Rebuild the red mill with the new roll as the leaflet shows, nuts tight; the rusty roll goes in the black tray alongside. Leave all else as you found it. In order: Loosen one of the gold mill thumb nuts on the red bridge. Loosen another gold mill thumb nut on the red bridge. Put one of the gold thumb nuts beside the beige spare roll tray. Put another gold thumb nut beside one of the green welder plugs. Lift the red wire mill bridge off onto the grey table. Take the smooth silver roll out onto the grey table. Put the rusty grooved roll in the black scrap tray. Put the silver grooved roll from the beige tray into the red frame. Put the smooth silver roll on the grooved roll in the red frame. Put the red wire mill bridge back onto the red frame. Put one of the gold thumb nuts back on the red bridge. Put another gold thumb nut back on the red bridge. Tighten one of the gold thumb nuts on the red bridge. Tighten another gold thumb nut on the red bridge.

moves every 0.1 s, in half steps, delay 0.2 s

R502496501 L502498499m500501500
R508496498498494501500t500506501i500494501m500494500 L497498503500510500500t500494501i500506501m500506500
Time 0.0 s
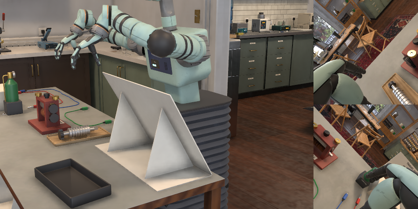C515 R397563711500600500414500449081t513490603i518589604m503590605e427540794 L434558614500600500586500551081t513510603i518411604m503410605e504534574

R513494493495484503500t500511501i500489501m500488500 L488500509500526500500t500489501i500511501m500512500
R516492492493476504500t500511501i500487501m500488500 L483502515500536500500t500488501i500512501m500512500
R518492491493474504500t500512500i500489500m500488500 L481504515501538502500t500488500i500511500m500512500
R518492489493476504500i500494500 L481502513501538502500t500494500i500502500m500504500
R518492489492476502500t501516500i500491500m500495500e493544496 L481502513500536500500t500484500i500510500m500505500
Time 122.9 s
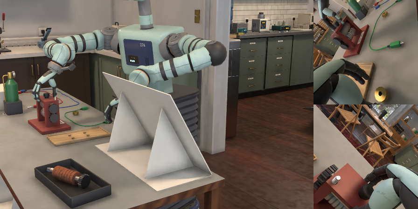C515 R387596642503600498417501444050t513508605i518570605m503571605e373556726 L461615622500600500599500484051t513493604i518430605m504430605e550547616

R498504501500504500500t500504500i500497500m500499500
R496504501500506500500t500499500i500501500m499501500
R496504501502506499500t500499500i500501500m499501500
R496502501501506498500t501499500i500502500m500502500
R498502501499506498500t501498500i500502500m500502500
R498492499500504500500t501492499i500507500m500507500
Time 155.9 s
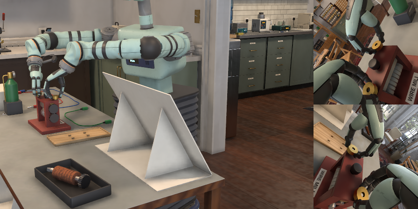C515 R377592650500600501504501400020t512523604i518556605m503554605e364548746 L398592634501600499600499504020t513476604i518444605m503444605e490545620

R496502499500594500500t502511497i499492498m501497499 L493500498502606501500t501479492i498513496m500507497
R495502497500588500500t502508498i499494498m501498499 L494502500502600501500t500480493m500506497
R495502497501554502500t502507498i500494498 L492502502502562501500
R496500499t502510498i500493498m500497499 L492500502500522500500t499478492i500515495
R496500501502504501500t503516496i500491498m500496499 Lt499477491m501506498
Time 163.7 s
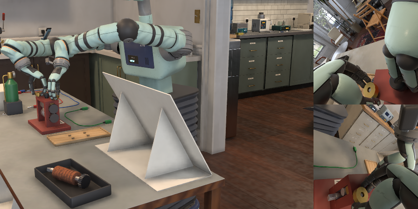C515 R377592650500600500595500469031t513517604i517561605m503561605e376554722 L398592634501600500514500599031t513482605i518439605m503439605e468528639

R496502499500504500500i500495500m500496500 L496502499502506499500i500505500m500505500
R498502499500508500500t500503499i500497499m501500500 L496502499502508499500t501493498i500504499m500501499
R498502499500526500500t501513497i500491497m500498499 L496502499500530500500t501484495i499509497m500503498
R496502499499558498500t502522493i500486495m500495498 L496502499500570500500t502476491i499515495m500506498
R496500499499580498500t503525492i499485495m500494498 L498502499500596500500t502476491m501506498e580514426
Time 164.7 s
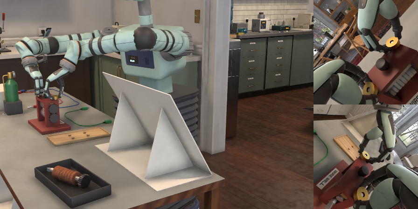C515 R376592650499600501543501410020t511523604i519555605m503555604e366554741 L398592634502600500590499543020t513476604i519444605m504444605e485535624

R497502497498584499500 L495502497502606501500t502479493i498513496
R495502497498586501500 L493500498502606499500t502480493i498512496m500506498
R495500497500588500500t506523492 L493502498502606499500t502482494m500505498
R495500497500588500500 L494502500502606501500t501483495i499511497m500504499
R495500497500566500500 L494502502502584501500t500484495
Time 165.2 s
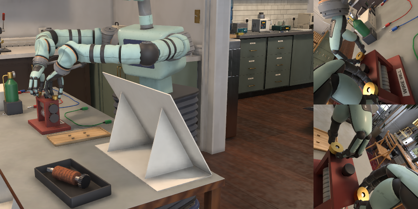C515 R377592650500600500464500407020t511523604i518555605m503555604e364546745 L398592634501600499585499448020t514477604i518444605m503445605e488549621

R495500497501532502500 L494502502500542500500t500482494
hold
hold
R495500497502494499500t505517495i499489497m500496499 L494500500500494500500t500486496i499509498m500503499
R496500499502484499500t502506499i500496499m500499500 L494500500500482500500t500495499i500503499m500501499
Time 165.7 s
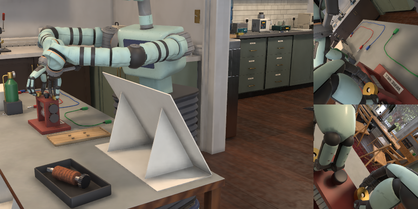C515 R377592650500600499431499427020t511523604i518555605m503555604e367542738 L398592634499600500551500414020t513477604i518444605m503444605e475553630

R496502499502456499500t500499500i500501500m500501500 L494502500499446498500t500501500i500499500m500499500
R496502499502428499500t499499500i500501500m500501500 L494502500499412498500t501501500e582480443
R496502499500416500500t499499500i500502500m500502500 L496502499500398500500t500501500i500498500m500498500
R494502500500414500500t499498500i500502500m500502500 L498502499502396501500t501501500i500498500m500497500
R494502500499414498500i500502500m500503500 L496500501502396501500t501502500i500497500m500496500
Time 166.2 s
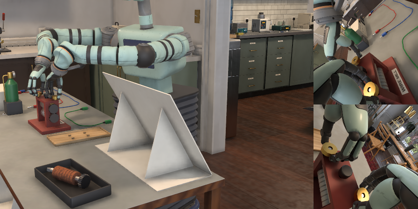C515 R377592650500600501458501409024t512520604i518557605m503557605e365544743 L398592634501600498580499440024t513479605i518442605m503444605e484551623

R494502500499414498500t500498500m500501500 L496500501501396502500
R494502500499412498500 L496500499500394500500t500502500i500499500
R496502499499414498500i500501500m500501500 L496500499500392500500
R496504499500414500500t501499500 L496500499500392500500t499501500
R496502499500412500500t501500500i500501500 L495500497498394501500
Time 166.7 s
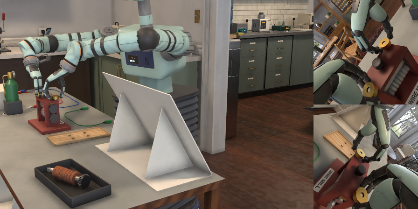C515 R376592650500600500537500407029t511518604i518559605m503559605e365552743 L398592634501600500594499534030t514481605i518439605m503440605e488535622

R498500499500414500500m501501500 L496500499498394499500
R498500499501420502500i499501500 L496500501497400497500e439470567
R496502499502450501500 L496498501497438497500
R496502499502482501500 L496498501498476499500
hold
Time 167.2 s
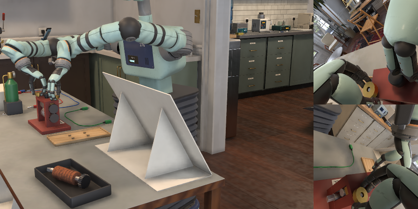C515 R377592650501600499594499466030t512518604i518561605m504560605e374555725 L398593634500600501519500598031t513482605i518439605m503439605e471527637

hold
R496502499501502502500t501503500i500498500m500498500 L494502500499504498500t500497500i500503500m500502501
R496502499501504502500t501505500i500495500m500496500 L494502500501506498500t500494500i500505500m500504501
R496502499500508500500 L496500499502506499500i500505500m500505500
R496502499500516500500t500502500i500498500m500499500 L496500499500514500500t500496499i500502499m500501499
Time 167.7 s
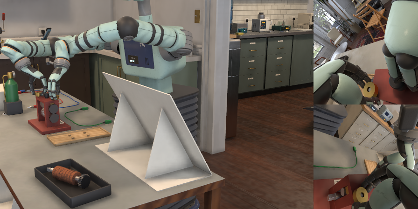C515 R377592650500600500595500469028t512519604i517560605m504560605e376554722 L398592634500600500516500599028t513481605i518440605m503440605e468527640

R496502499502550499500t501509498i500496499m500499500 L496502499500550500500t501488497i499508498m501502499
R496502499502586499500t502518495i500490497m500496499 L496502499500586500500t502479493i499513496m501505498
R498502501498602501500t503524492i500485495m500494498 L498502499500602500500t502476491i499515495m500507497
R498502501498606499500i499485495 L498502499500606500500t501476491i499516495m500508497e583530431
R499502498498606499500t505524491i499483494m500493497 L497500497500608500500
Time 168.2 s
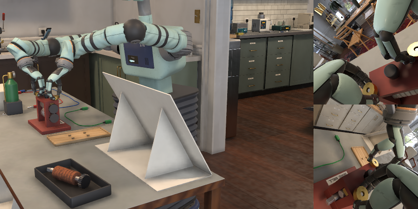C515 R376592650499600502570502429022t512523604i518557605m504556605e370555732 L398592634501600500558499581021t514477604i518444605m504443605e475529632

R499500498498606499500 L497500497502608499500
R499500498498606499500m500494498 L495500495502606501500
R499502498498606499500t506524491 L495500495501606502500
R499500496498606499500 L495500495501606502500
R497500497498606501500 L493502496502606501500t499478492i500514495m501506498
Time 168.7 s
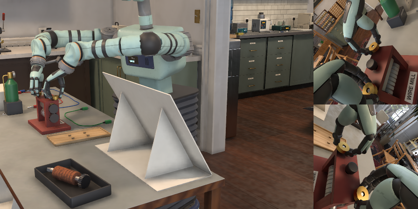C515 R376593650500600501478501403020t510524604i519556605m503555604e364547745 L398592634501600499600499495020t514477604i517444605m503444604e490540620

R497502497501606502500 L493502498502606499500t499479493i500513496
R497500495501600502500t508523492i498484495 L494500500502600499500t498480493m500505498
R497500495501562502500 L494500500502564501500t498482494i499512497
R495500497501522502500t508522492i498485495 Li499511497
Rt508520493i499487496m501496499 Lt499483495m501505499
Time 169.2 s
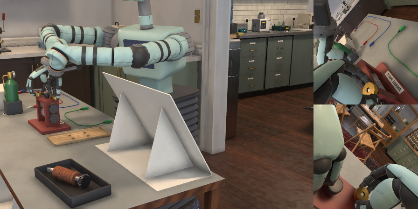C515 R377593650501600500408501460020t510523604i518556605m503555604e370538731 L398592634500600500555500416020t514477604i518444605m503444605e478552627

Rt507518494i499488496m500497499 Lt499484495i500510497m501504499
R496502499t506517495i500489497 Lt498485496i500509498
hold
hold
hold
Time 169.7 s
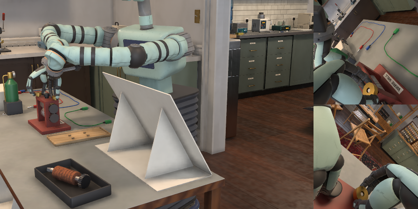C515 R376592650501600500407500464021t513523604i518557605m503555604e371537729 L398592634499600500551500414021t513477605i519444605m503444605e476552629

R497502497500494500500t504514496i499490497m501498500 L492502500500496500500t500487496i499507498m500504499
R497500495500482500500t502506499i499496499m500499500 L491502498500482500500t500494498i500503499m500501499
R497500495500448500500t500499500i500501500m500501500 L493502498499448498500t500500499i500499500m500499500
R497502495500414500500 L493502498499412498500t500501500m500498500
R498502499500398500500t500499500i501502500m500502500 L496500499500396500500t500501500i500498500m500498500
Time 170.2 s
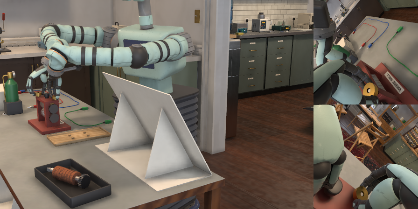C515 R376592650500600500409500458021t513522604i517557605m503555605e371538730 L398592634499600499556500417021t512478605i519444605m503444605e477552628

R496502501499394498500t499498500i500503500m500502500 L496500501501394502500t500502500i500498500m500497500
R494502502499394498500t499497500i500503500m500503500 L498502501501396502500t500504500i500496500m500496500
R494502502499392498500 L498502501502396501500t500503500m500497500
R494500500498392499500 L496500501502394501500i499498500e489432515
R493502498498394499500m500501500 L496500499501392502500
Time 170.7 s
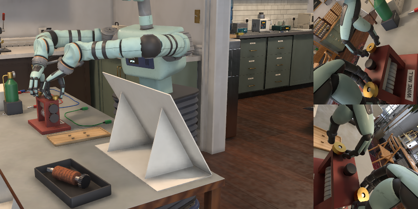C515 R377592650500600502487502401029t513519605i518561605m503559605e364547745 L398593634501600499600499505030t512482604i519439606m503440605e490542620

R496502499499394498500 L496500499498392501500
R496502499501394498500m501501500 L496500499498394499500t501500500
R496502499500394500500 L496500499498394499500
R498500499500400500500 L496500499498400499500
R499500498500438500500 L496498501498438499500
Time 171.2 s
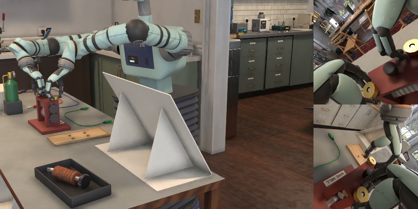C515 R376592650500600501577500436031t513518605i518561605m503560605e368555736 L398593634500600501550499587032t512483604i518438606m503439605e478529630

hold
R498502499502496501500
hold
Rm500501501
Rt500503500i500497500m500498501 Lt500497500i500504499m500502500
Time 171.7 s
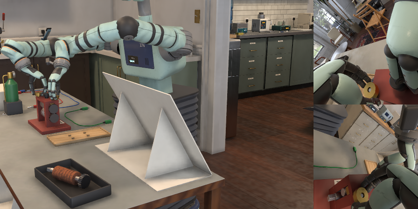C515 R377592650500600500595500470031t513517605i518561605m504561605e375554722 L398592634500600500515500599032t513483604i518438606m503439605e468526640

R496500499500502500500t500505500i500495500m500496500 Lt500495500i500506499m500504500
R496500499500506500500t500505500m500495500 L496502499502502499500i500505500
R496502499500508500500t500503499i500499499m500499499 L496502501502506499500t500496500i500503500m500504500
R496502499500514500500t501510497i499495498m500498499 L496502501499516498500t500492498i500504499m500501500
R496502499502548499500t501516495i499491497m500497498 L496502499499550498500t501483495i499511497m500503499
R496502499500584500500t502517495i499490497m500496498 L496502499500586500500t502477491i499516494m500506497e569508431
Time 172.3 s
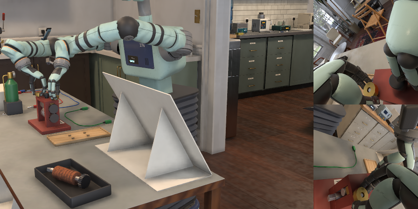C515 R376592650500600500594500466024t513520605i518557605m504557605e375555723 L398592634500600501517499599024t513479605i518442605m503443605e469526639

R498500499498600501500t502517495i500489497m500496499 L496502499500602500500t502478492i499515495
R497500497498604499500t502519494i500487497m500495499 L496502499502606499500t503477492i500517495m501507498
R497502497498604499500t502521493i499486496 L495502497502608499500i500517494
R498502499498602499500t502522492 L495502497502608501500
R496500499499602498500t503525491i499485495m500493498 L496502499502606501500
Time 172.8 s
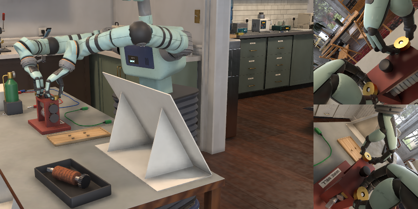C515 R376592650499600501555502417021t513523604i518556604m504556604e366554741 L398593634502600499573499568020t512476604i517443605m503444604e483532626

R496500499499604498500i499485495 L496502499501606502500
R495502497498604501500 L495502497500606500500
R495502497498604501500 L494502500500606500500
R496502499500604500500 L494502500501606502500
R494502500502598501500 L494502500501600502500
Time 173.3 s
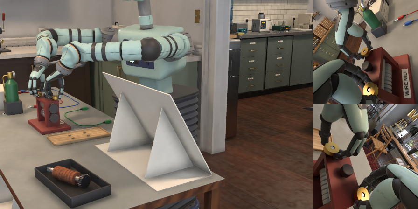C515 R377593650501600500453501412020t511523604i518555605m503555605e365544743 L398593634501600499594499465020t513477604i518444605m504445605e488546620

R494500500502562501500t505523492 L494502502500564500500
R496500499501522502500
Rt505522493i499487496m501494498
Rt504521493i499488496m501495498
Rt504520494i499489497 L496502499500500500500
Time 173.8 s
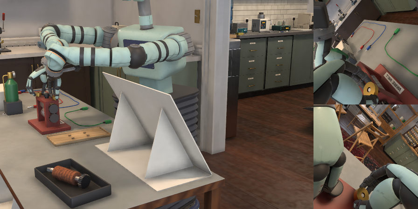C515 R377592650500600499409500459020t512523604i518555605m503555605e371538730 L398593634499600501551501414020t513477604i518444605m504445604e475552629

hold
hold
hold
L496502499500500500500
hold
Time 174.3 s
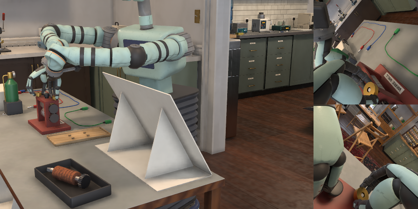C515 R377592650500600499409500459021t512522604i517556605m504555605e371538730 L398593634498600501551501414020t513477604i518444605m504445605e476553629

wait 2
Rt503519494 Lt503478492i499515495
R496502499502494499500t502509498i500494499m500498499 L494502500498494499500t501489497i499507498m500503499
R496502499502482499500t500499500i500501500m500501500 L494502502497482497500t500501500i500499500m500499500
R496502499499450498500 L496500501497448497500
R496502499499416498500t500499500i500502500m500502500 L496502499499414498500t501501500i500498500m500498500
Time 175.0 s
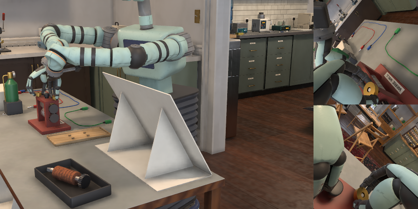C515 R376592650500600500410500457021t513522604i517556605m503555605e371538730 L398593634498600500553501415021t513478604i519444605m504445605e476553629

R496502501500400500500t499499500i500502500m500502500 L498502499500398500500t501501500i500498500m500498500
R496502501500396500500t499497500i500503500m500503500 L498500499500394500500t501502500i500497500m500497500
R494502502499394498500 L496500501501394502500i500497500e533426485
R494502502499396498500m500502500 L496502501501394502500t500502500i500498500m500498500
R494502500499396498500 L498502499500396500500i499500500
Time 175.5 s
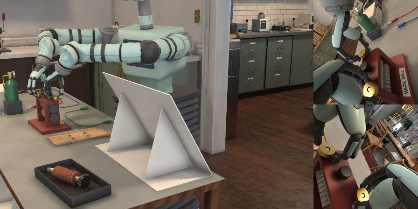C515 R377592650500600501462501408027t513519605i517559605m503558605e365545743 L398593634501600499597498475027t513481604i519441605m504442605e489545620

R496502499499396498500i500501500m500501500 L497500497500396500500m500499500
R496502499499396498500 L495500497500394500500m499499500
R496502499499396498500 L495500497498394501500
R496502499499396498500 L496498499498392499500i500499500e435458567
R498500499500404500500 L496498501497400497500
